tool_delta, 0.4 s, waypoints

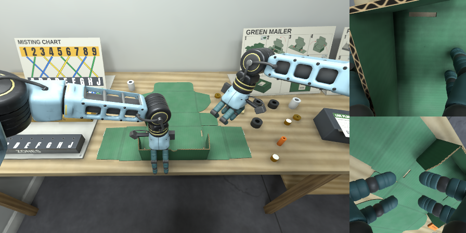R 166 450 383, -24 97 -10, -71 -25 -66, 25, tips 19 -21 108, 19 21 108, -19 21 108, -19 -21 108. L -49 546 309, 0 100 -3, -1 3 100, 112, tips 19 66 131, 19 -66 131, -19 -65 132, -19 66 131. Base. Head 0 48. Camera 562, 0 75 67, 100 0 0

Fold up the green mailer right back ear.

R470459524491491538504t500498502i500502502m500502502r500498502 L501500510506500501500t500498501i500500501m500499499r500500500 B500500500 E500499
